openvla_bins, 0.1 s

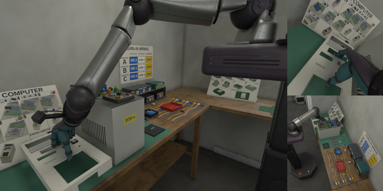R -287 197 551, -4 98 20, -76 -16 63, 89, tips 15 -8 124, 23 96 126, 6 95 125, -10 43 56, -22 42 51. Base. Camera 422, 0 -97 -26

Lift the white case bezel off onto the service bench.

129 132 129 128 128 128 196 127 128 128 128 128 128 129 129 128 128 128 128 128 128 128 128 128 128
